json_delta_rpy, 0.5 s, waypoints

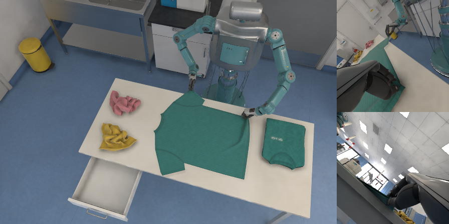R 371 -262 839, 88 8 -47, 47 4 88, 0, tips 14 39 125, 21 48 125, 3 47 125. L 509 204 845, 0 0 -100, 0 100 0, 0, tips 17 -43 122, 21 -57 126, 5 -55 124. Base. Camera 1680 5 2678, -49 -18 -85, -29 96 -3

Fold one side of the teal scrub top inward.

{"right": {"position": {"x": -37.7, "y": 0.2, "z": 0.8}, "rotation": {"roll": 0.0, "pitch": 0.0, "yaw": 0.5}, "thumb": {"thumb_x": 5.5, "thumb_y": 36.5, "thumb_z": -19.1}, "index": {"index_x": -4.0, "index_y": -23.8, "index_z": -13.4}, "middle": {"middle_x": 3.0, "middle_y": -11.6, "middle_z": -7.2}}, "left": {"position": {"x": -42.0, "y": -1.1, "z": 0.0}, "rotation": {"roll": 0.2, "pitch": -1.2, "yaw": 0.0}, "thumb": {"thumb_x": 2.8, "thumb_y": -26.9, "thumb_z": -13.9}, "index": {"index_x": -2.0, "index_y": 25.1, "index_z": -12.0}, "middle": {"middle_x": -0.6, "middle_y": 10.5, "middle_z": -5.1}}, "base": {"forward": 0.1, "left": -0.1, "turn_left": 0.0}}
